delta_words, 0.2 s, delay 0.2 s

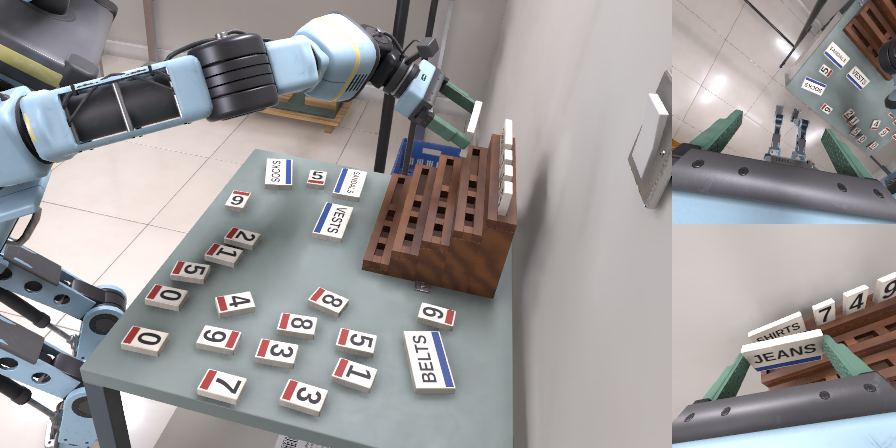R 257 410 903, 88 43 -22, -31 15 -94, 99. L -116 210 1114, 0 100 0, 21 0 -98, 110. Base. Camera 594, 5 58 82, 100 -8 0

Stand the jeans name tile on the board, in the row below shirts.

R right 23 down 24 away 5 tipnear 10 ccw 4 tipright 1 close 10 L right 0 B500500500
